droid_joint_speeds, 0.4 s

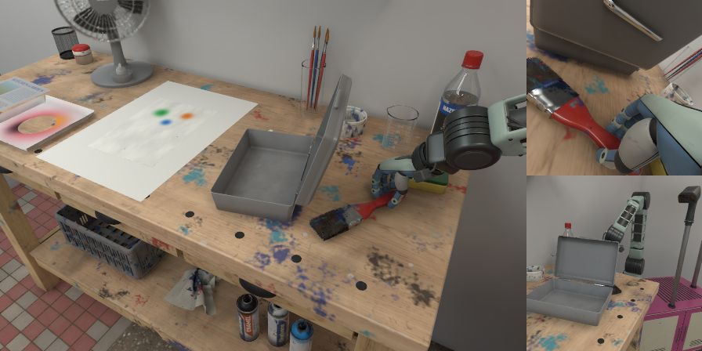R joints -48 -1 -3 126 -30 21 53, 631 279 18, -4 11 -99, 95 32 0, 22, tips 14 22 104, 17 56 106, 3 57 105, -11 56 103, -23 53 92. Camera 121 672 547, 76 -20 -62, -27 -96 -1

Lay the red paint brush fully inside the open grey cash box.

[-0.09, -0.24, 0.30, 0.01, -0.15, 0.47, 0.57, 0.91, 0.000, 0.000, 0.000, 0.000, 0.000, 0.000, 0.000, 0.000, 0.000, 0.000, 0.000, 0.000, 0.000, 0.000, 0.000]
